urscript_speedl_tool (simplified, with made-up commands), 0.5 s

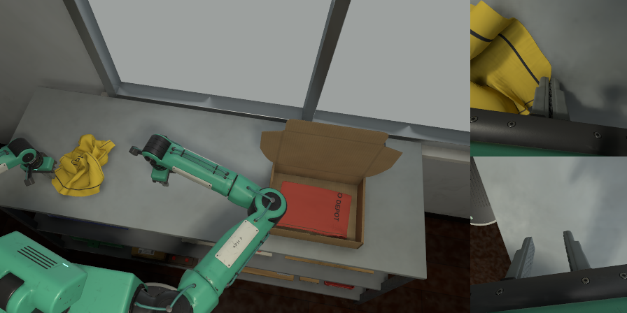R -235 1272 568, -1 100 1, 14 -1 99, 40. L -722 1444 651, 8 100 0, -99 8 6, 2. Base. Camera 1457, 0 89 45, 100 0 0

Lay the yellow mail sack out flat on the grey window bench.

right: speedl(in_tool([-0.003, 0.003, -0.015, 0.01, 0.05, 0.11]), a=5)
right: rq_move(162)
left: speedl(in_tool([-0.001, -0.010, -0.019, 0.00, -0.01, -0.04]), a=5)
left: rq_move(245)
set_base([0.000, 0.000, 0.000])
